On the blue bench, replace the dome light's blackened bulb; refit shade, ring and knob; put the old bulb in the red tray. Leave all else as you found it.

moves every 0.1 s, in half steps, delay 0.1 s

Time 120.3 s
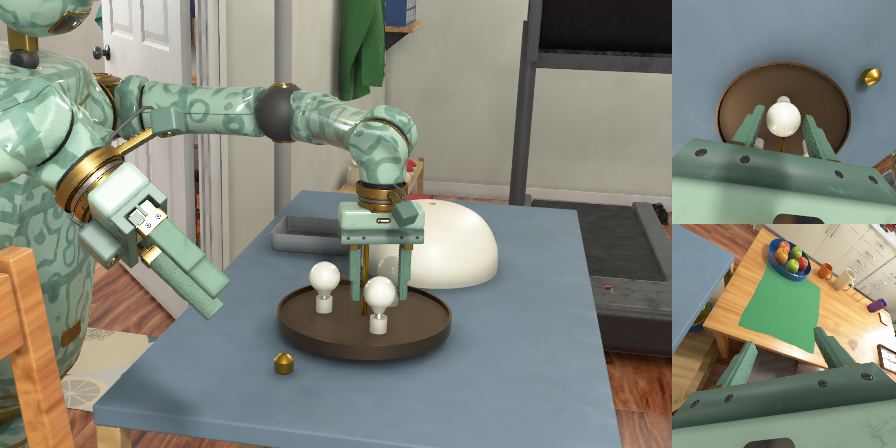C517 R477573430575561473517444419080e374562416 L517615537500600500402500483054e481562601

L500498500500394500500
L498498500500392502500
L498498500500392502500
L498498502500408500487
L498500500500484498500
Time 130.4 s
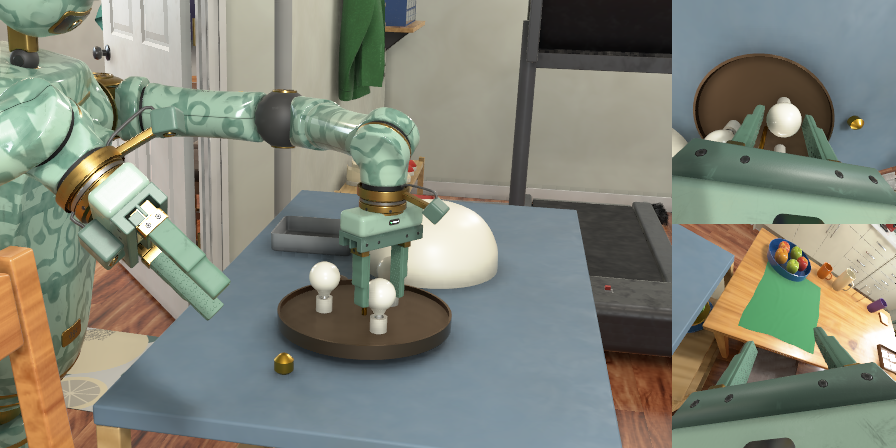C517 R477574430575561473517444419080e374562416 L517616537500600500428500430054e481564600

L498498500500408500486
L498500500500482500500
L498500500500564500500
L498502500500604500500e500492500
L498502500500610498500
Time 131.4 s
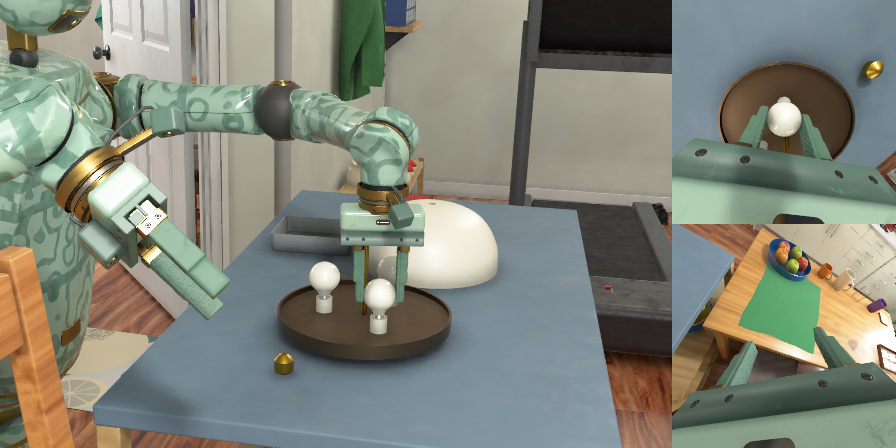C517 R477573430575561473517444419080e374562416 L517616537500600500401500511044e481561601

L498504498500596498510
L498504498500520500500e500506500
L498500500500438500500
L500498502500396500500
L500496502500388500500
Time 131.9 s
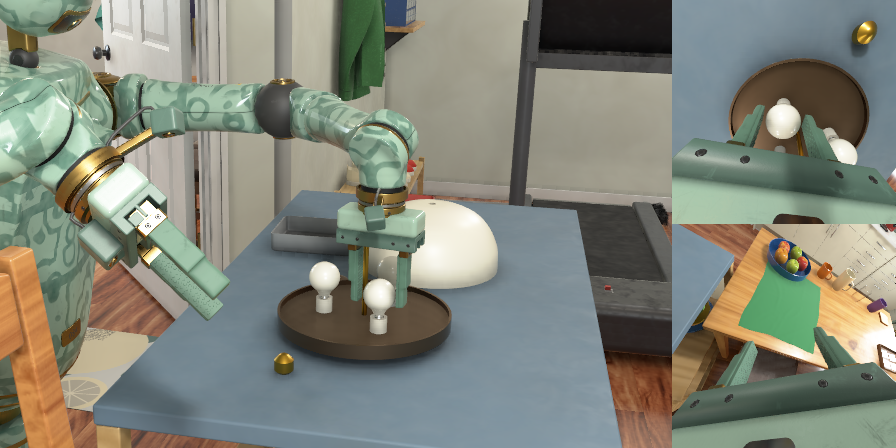C517 R477574430574561473517444419080e374562416 L517617537500600500404500528054e481560601

L498498500498388500500
L498498500498390500500e502520500
L500498500500390502500
L500498500500390502500
L498498500500390500500
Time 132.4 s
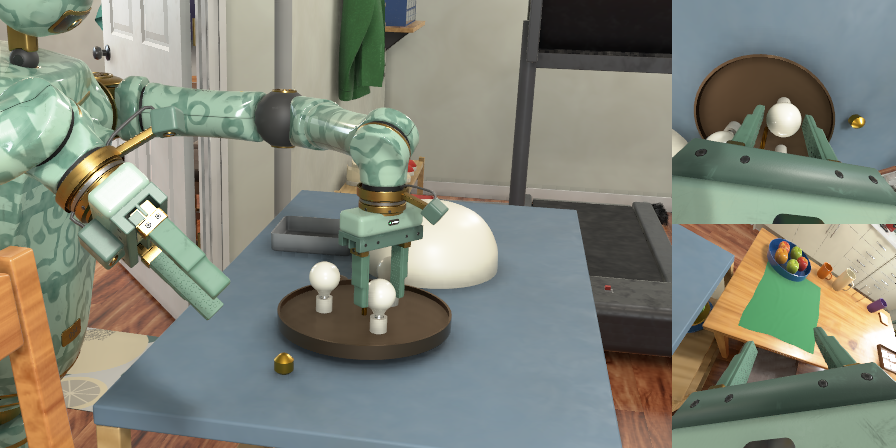C517 R477573430575561473517444419080e374562416 L517616537500600500427500432054e481564600

L498498500500404500486
L498500500500478500500
L498502500500560498500
L498502500500600498500
L498502500502608500500e500492500
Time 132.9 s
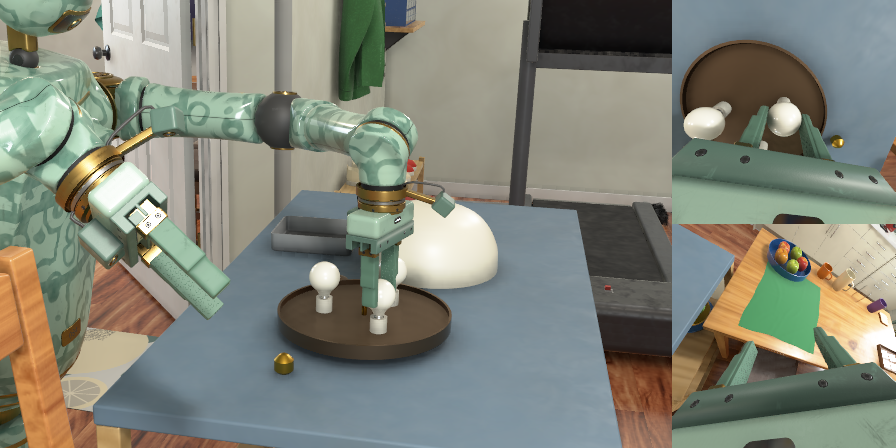C517 R477573430575561473517444419080e374562416 L517616537501600499441500419044e481565601

L498504500502608500496
L498504500502610500500
L498504500502610498500
L498504500502608498500
L498504500500608498500
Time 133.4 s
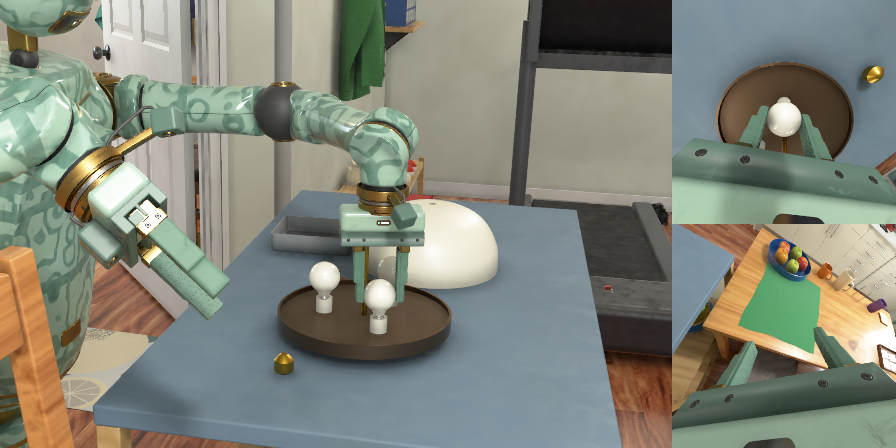C517 R477573430575561473517444419080e374562416 L517616537500600500400500506044e481561601

L498504498500602500500
L498504498502564500500
L498504498500524500500
L498504498500506500500
hold
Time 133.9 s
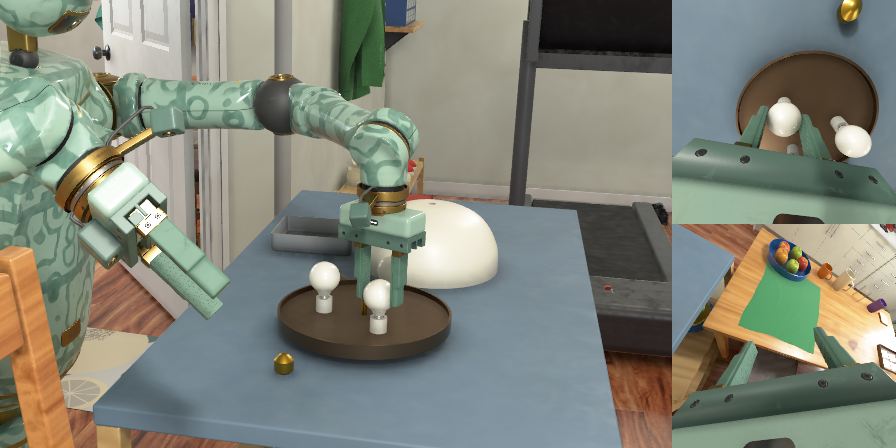C517 R477573430575561473517444419080e374562416 L517616537500600500420500559044e481559600

L500500500500500500500
hold
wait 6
L500500500500494500511
L498502500500456500500
L498502500498416500500
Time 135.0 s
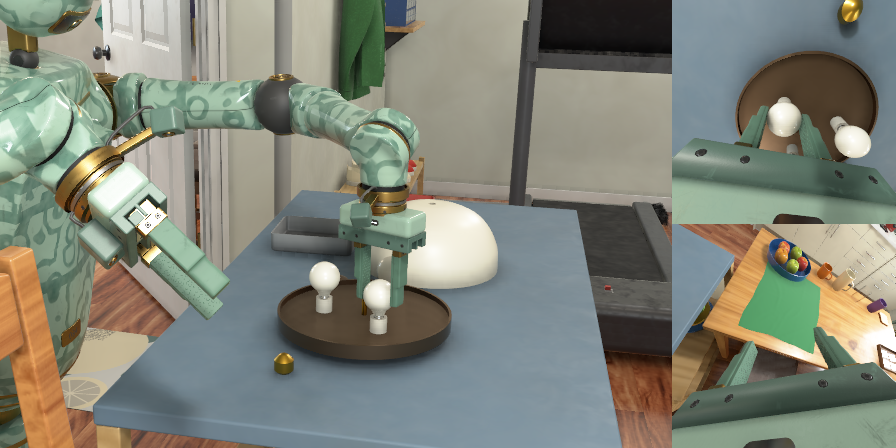C517 R477573430575561473517444419080e374562416 L517616537500600500417500555054e481559600

L498500500498398500500
L498500500500394500500
L498498500500392500500
L498498500500392500500e500518500
L500498502498392500500
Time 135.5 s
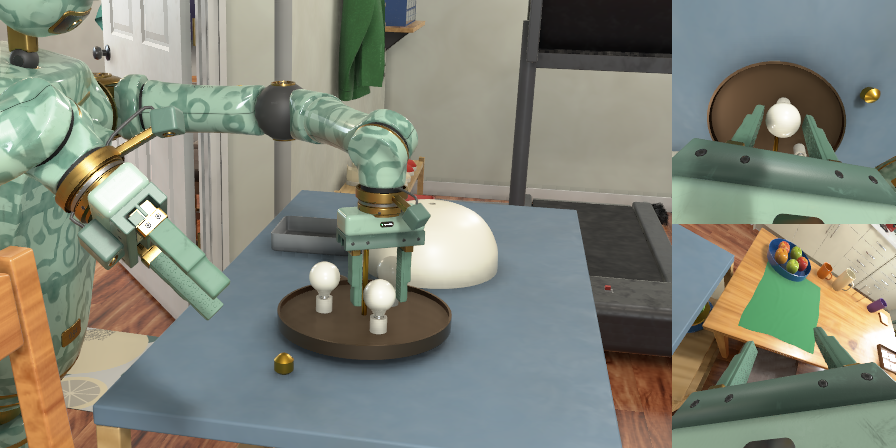C517 R477573430575561473517444419080e374562416 L517616537501600500407501464055e481561601

L500498502498394502500
L500498500500394502500
L498500500500408500485
L498500500500482498500
L498500500500560500500
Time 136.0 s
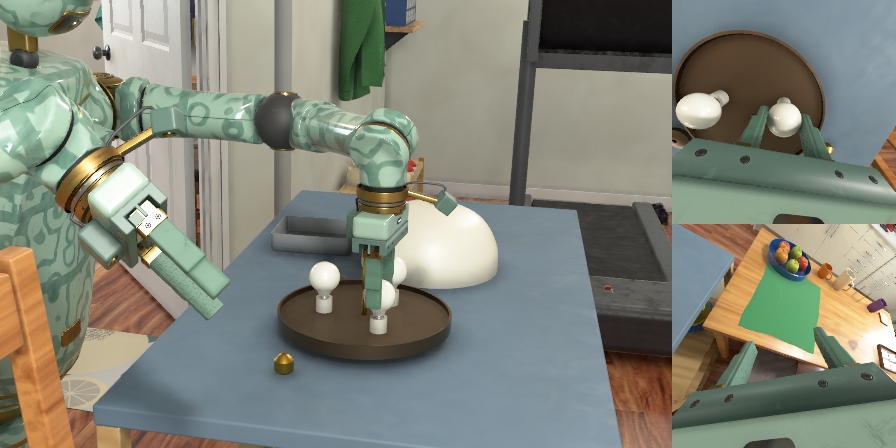C517 R477574430575561473517444419080e374562416 L517616537500600500468500405044e481565601

L498500500502600500500
L498500500502608498500
L498502500500608498500e501494504
L498502500502606498500
L498502500502606498500
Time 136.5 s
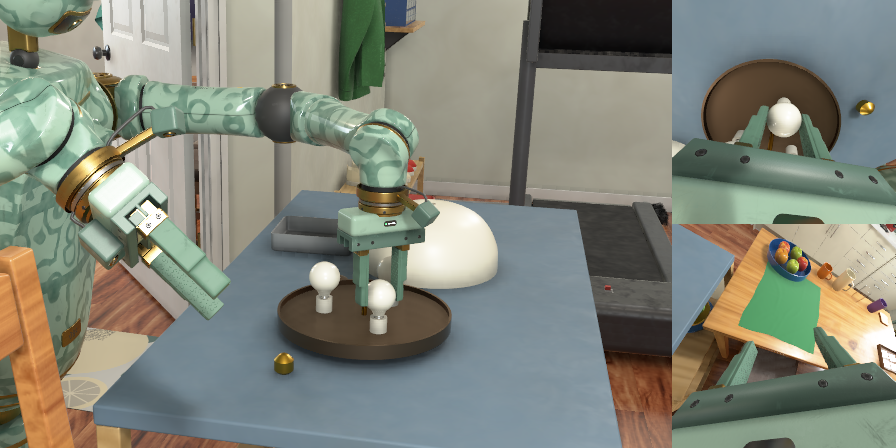C517 R477573430575561473517444419080e374562416 L517617537500600499406500467044e481562601

L498502500502608498500
L498502500502608498500
L500498500500482500500
L500498500
hold
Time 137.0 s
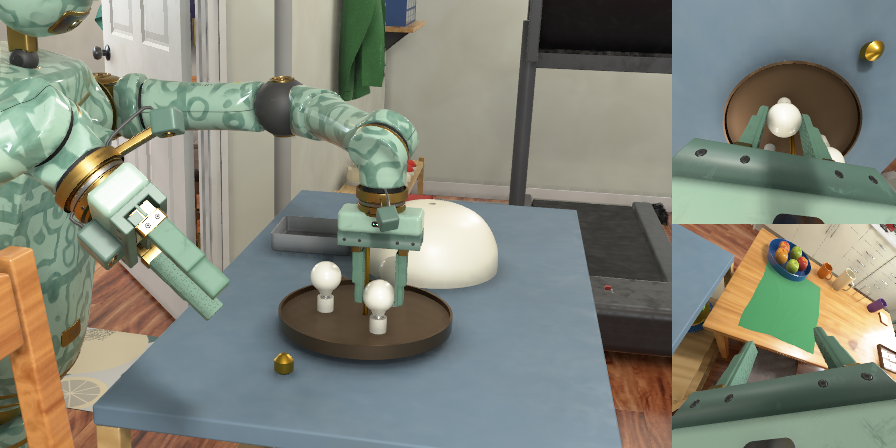C517 R477574430574561473517444419080e374562416 L517617537500600500400500509044e481559601

hold
hold
L498498500500524500500
L498500500500542500500
L498500500500534500500
hold
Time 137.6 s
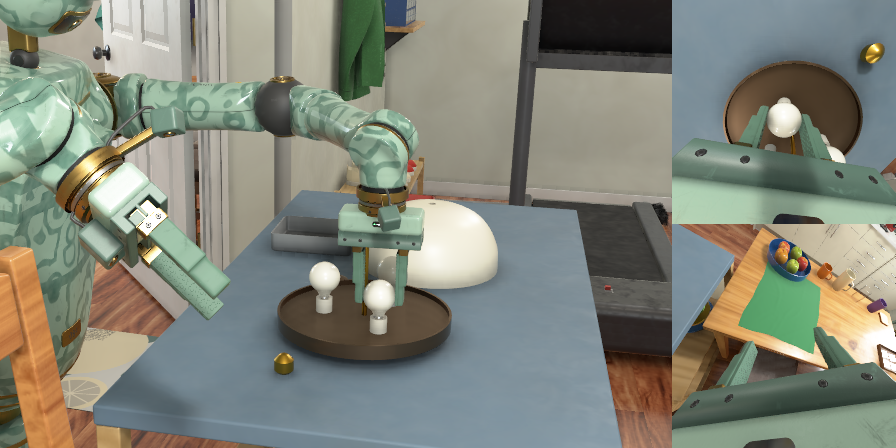C517 R477573430575561473517444419080e374562416 L517617537500600500402500522044e481559601

hold
hold
L498500502500516500504
L498500502500530500500
L498500502500524500500
